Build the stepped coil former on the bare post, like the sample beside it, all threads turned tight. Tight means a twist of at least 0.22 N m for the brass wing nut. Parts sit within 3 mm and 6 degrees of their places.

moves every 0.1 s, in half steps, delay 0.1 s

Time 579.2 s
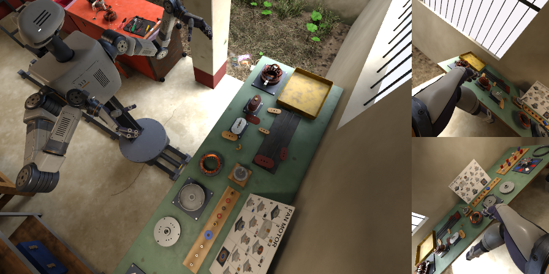C568 R419674342584543532519533407096t515488623i521606624m504606625r487607622l472604602e343664278 L485678466520545413403495475096t515512623i521394624m504394625r487393622l472396602e411729504

hold
R500496500 L500496500
R500484500e500484500 L500484500e500484500
R500468500e500468500 L500468500e500468500
R500452500e500454500 L500452500e502452500
R498442500e500446500 L498442500e506446504
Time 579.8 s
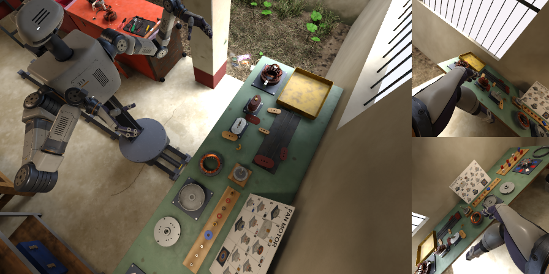C568 R419671342584543532519533407096t515488623i521606624m504606625r487607622l472604602e343661278 L485675466520545413403495475096t515512623i521394624m504394625r487393622l472396602e411726504

R500444500e500448500 L500444500e504446504
R500448500e500450500 L500448500e502448502
R502454500e500454500 L500454500e498454498
R500452500e500452500 L500452500e500452498
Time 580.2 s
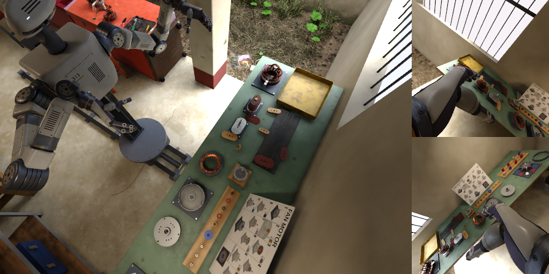C568 R419661342584544532519533407096t515488623i521606624m504606625r487607622l472604602e343651278 L485665466520545413403495475096t515512623i521394624m504394625r487393622l472396602e412716505

R500452500e500452500 L500452500e500452500
R500452500e500452500 L500452500e500452500
R500456500e500454500 L500456500e498454500
R500464500e498460500 L500464500e494460496
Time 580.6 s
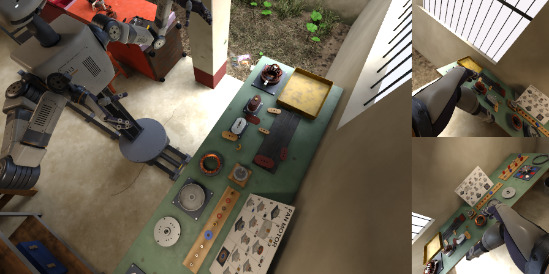C568 R419650342584543532519533407096t515488623i521606624m504606625r487607622l472604602e343640279 L485654466520545413403495475096t515512623i521394624m504394625r487393622l472396602e412704505

R500478500e498472498 L500478500e492474494
hold
hold
hold
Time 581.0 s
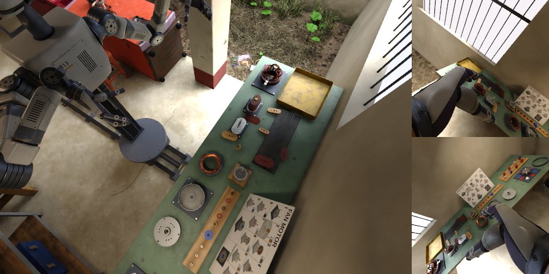C568 R419647342584543532519533407096t515488623i521606624m504606625r487607622l472604602e343636278 L485650466520545413403495475096t515512623i521394624m504394625r487393622l472396602e411701504

hold
hold
B500500499
B502500494
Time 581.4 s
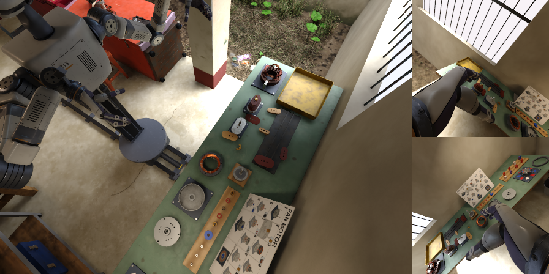C568 R419647342584543532519533407096t515488623i521606624m504606625r487607622l472604602e343636278 L485650466520545413403495475096t515512623i521394624m504394625r487393622l472396602e411701504

B506500485
B511500473
B516501462
B520501452
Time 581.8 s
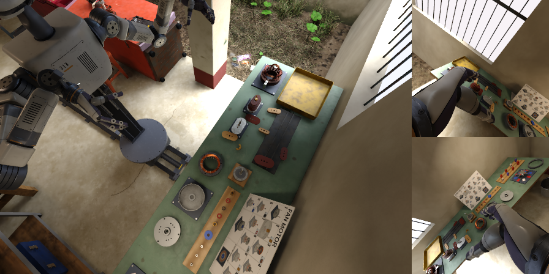C568 R417646335586543526512532406096t515488623i521606624m504606625r487607622l472604602e337636276 L491650453514545412402495482096t515512623i521394624m504394625r487393622l472396602e420701496

B523501444
B526503435
B530505428
B533507423
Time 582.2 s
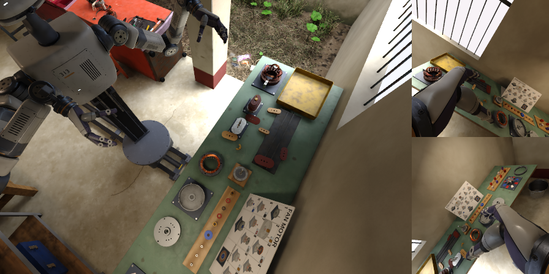C568 R412647318589543513498533405096t515488623i521606624m504606625r487607622l472604602e326636273 L503650424501545411400495497096t515512623i521394624m504394625r487393622l472396602e436701481

B534509420
B534511417
B534513415
B533515416
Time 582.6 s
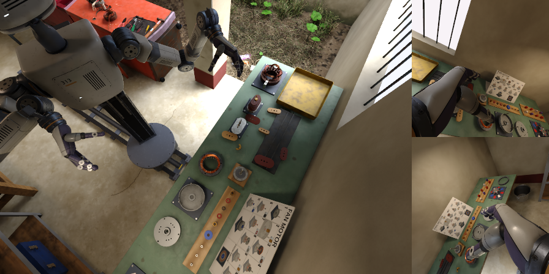C568 R402647296590544492476533409096t515488623i521606624m504606625r487607622l472604602e307636272 L515651378480545413402495520096t515512623i521394624m504394625r487393622l472396602e462701449

B531517417
B528518421
B525518427
B523517433
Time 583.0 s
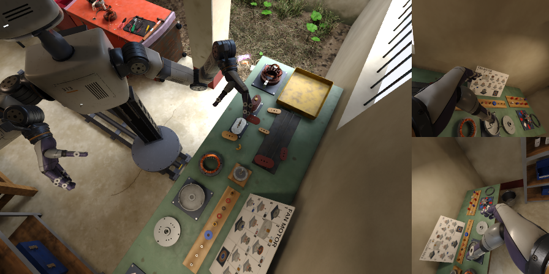C568 R388647280585544472456533416096t515488623i521606624m504606625r487607622l472604602e290636278 L517651334460545420410495542096t515512623i521394624m504394625r487393622l472396602e482701415

B519516440
B515515448
B511512458
B508509468
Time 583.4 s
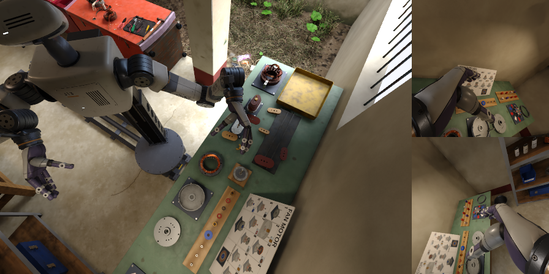C568 R377647272579543457442533426096t515488623i521606624m504606625r487607622l472604602e279636289 L513651302447545429419495558096t515512623i521394624m504394625r487393622l472396602e495701384

B505506479
R498500502 B503503490
hold
hold
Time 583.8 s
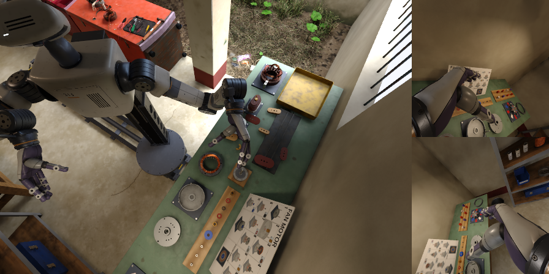C568 R374647271577543454439533428096t515488623i521606624m504606625r487607622l472604602e277636292 L512650296444545431421495561096t515512623i521394624m504394625r487393622l472396602e496701378

hold
hold
hold
hold
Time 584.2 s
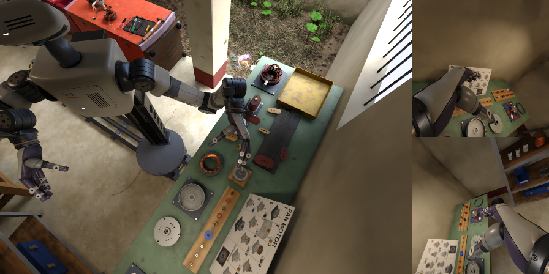C568 R374647272577543454439533428096t515488623i521606624m504606625r487607622l472604602e277636292 L512650296444545430421495561096t515512623i521394624m504394625r487393622l472396602e496701378

hold
Li499500500m500513500r500505501
Li496500500m500539491r500528499l501515506
Li495500500m501557468r501560478l505546502
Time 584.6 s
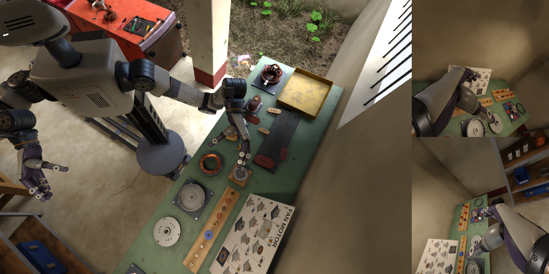C568 R374647272577543454439533428096t515488623i521606624m504606625r487607622l472604602e277636292 L512650296444545430421495561095t515512623i520394624m504409625r487402623l472398604e496701378

Li495500500m502547453r502560452l507564478
Lm502524459r504536447l506548454
Ll503521458
Ll500500478
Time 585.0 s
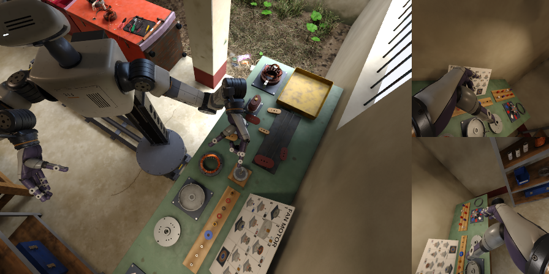C568 R374647272577543454439533428096t515488623i521606624m504606625r487607622l472604602e277636292 L512650296444545430421495561072t515512623i515395624m506456578r490461573l478463574e496701378

Ll500499493
Lr500500499l500499497
Ll501500498
hold
Ll501500499
Lt500497501i500506501
L506500500500496500500t500488502i500517502
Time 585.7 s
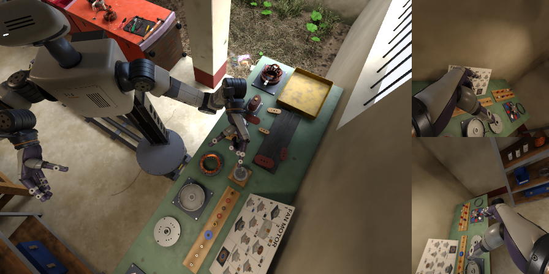C568 R374647272577543454439533428096t515488623i521606624m504606625r487607622l472604602e277636292 L512650296444545430421495561072t515512623i515395624m506456575r490460566l479461560e496701378

L512500500502492498500t500489501i500517501
L524512504504484496500t500487500i500513500
L532526510506476492500t500491500i500504500
L536548520506468490500t500489500i500506500
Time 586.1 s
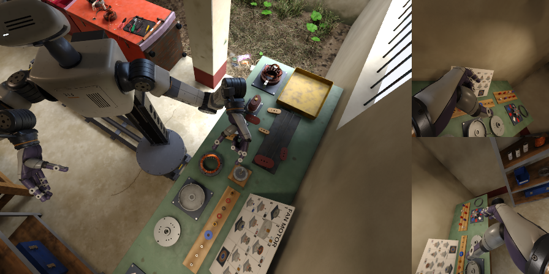C568 R374647272577543454439533428096t515488623i521606624m504606625r487607622l472604602e277636292 L515652296450547427417496555048t515498624i515414625m506456575r490460566l479461560e495702379

L532562530508462490500i501510500m500500499r500499499
L524574538510460490500t500499500i500502500r500499500
L518576544510458490500t500497500i499500500
L514576544510460490500i500498500
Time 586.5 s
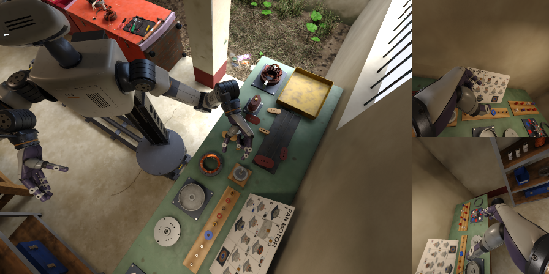C568 R374647272577544454439533428096t515488623i521606624m504606625r487607622l472604602e277636292 L521662301469553421407499536037t515490625i516421625m506456574r490460566l479461560e488708384

L510576546512460492500
L508576546514460494500
L506576546514460494500
L506576546512460494500
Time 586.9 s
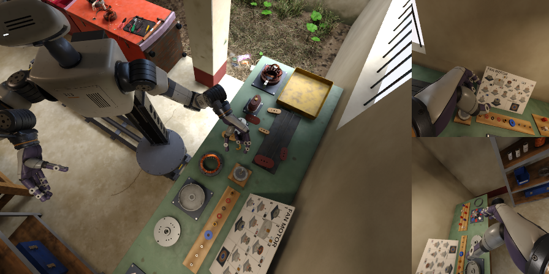C568 R374647272577543454439533428096t515488623i521606624m504606625r487607622l472604602e277636292 L524678311496561421400503507036t515488625i515419625m506456574r490459566l479461560e470717393

L504576546512460494500
L502576546514460496500e418520523
L500576546516460498500e434506539
L500574546514460498500e454494554
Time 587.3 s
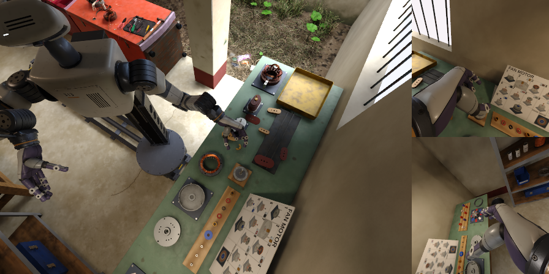C568 R374647272577543454439533428096t515488623i521606624m504606625r487607622l472604602e277636292 L526691319516566426401506485036t515488625i515419625m506456574r490459566l479461560e457721396

L500576548514460498500e464488558
L500576548514460500500e476486552
L500574548514460500500e486482544
L498574548514458502500e496482538
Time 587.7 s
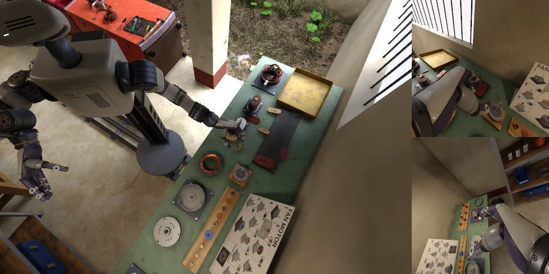C568 R374647272577543454439533428096t515488623i521606624m504606625r487607622l472604602e277637292 L526706328534572439409509460036t515488625i515419625m506456574r490459566l479461560e449720406

L496574546514458502500e506484530
L496574546514460504500e514484524
L494574548514460504500e522486520
L492572550514460506500e526486514
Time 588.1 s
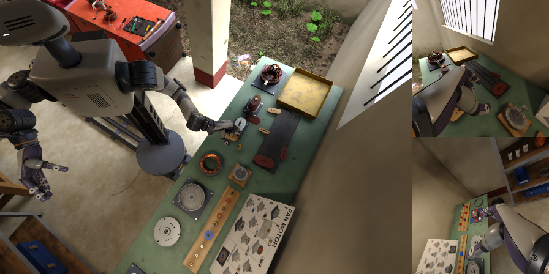C568 R374647272577543454439533428096t515488623i521606624m504606625r487607622l472604602e277636292 L526720338547577457422513438036t515488625i515419625m506456574r490459566l479461560e449716413

L488572550514460506500e518494504
L486570550512460508500e496506488
L482568550512460508500e478518478
L476562548512462508500e468520474
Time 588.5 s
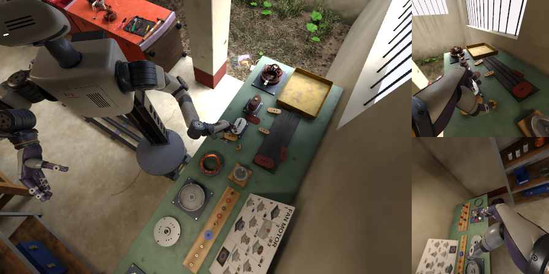C568 R374647272577543454439533428096t515488623i521606624m504606625r487607622l472604602e277636292 L525734348553582477440516421036t515488625i516419625m506456574r490459566l479461560e452715414

L472556546510466508500e468516478
L476542534506474506500
L484530524504484504500
L492516512502492502500
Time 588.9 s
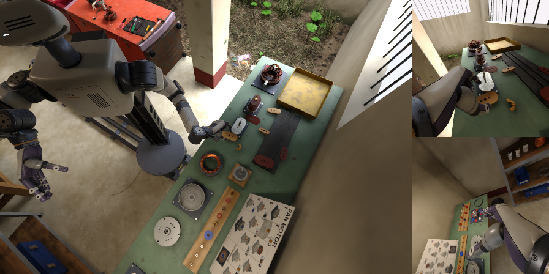C568 R374647272577543454439533428096t515488623i521606624m504606625r487607622l472604602e277636292 L520745357552585494459519411036t515488625i516419625m506456574r490459566l479461560e446718410

L496508506
L498504502500498502500
hold
hold
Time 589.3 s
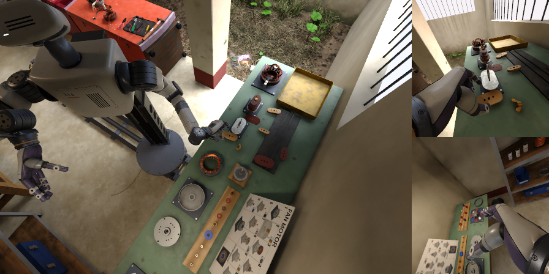C568 R374647272577543454439533428096t515488623i521606624m504606625r487607622l472604602e277636292 L519747359552586496462519410036t515488625i516419625m506456574r490459566l479461560e444719410

hold
hold
L502508500
L506520502
L510538504
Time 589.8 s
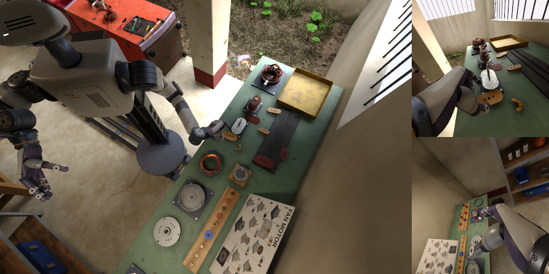C568 R374647272577543454439533428096t515488623i521606624m504606625r487607622l472604602e277636292 L519748359551586497462519410036t515488625i516419625m506456574r490459566l479461560e444719410

L512550506
L514558508e500500500
L512556508e504500500
L512548508
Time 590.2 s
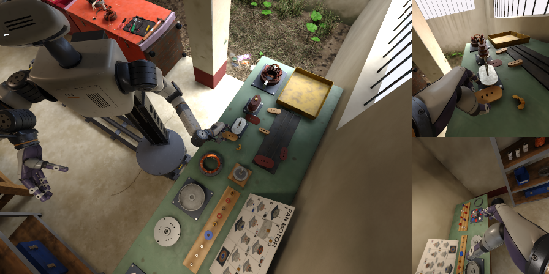C568 R374647272577543454439533428096t515488623i521606624m504606625r487607622l472604602e277636292 L521758360551586497462519409036t515488625i516419625m506456574r490459566l479461560e443719409

L508538508
L506524506
L502516506
hold
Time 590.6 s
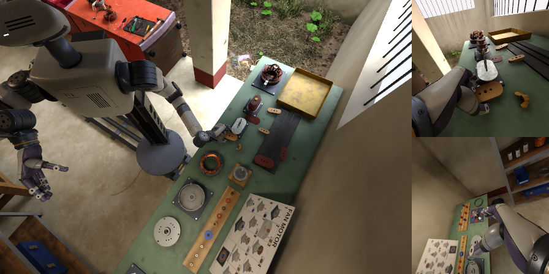C568 R374647272577543454439533428096t515488623i521606624m504606625r487607622l472604602e277636292 L523764362551586497462519410036t515488625i516419625m506456574r490459566l479461560e443719409

L500502502502500500500
hold
hold
L500500500
Lt500491500i500505500
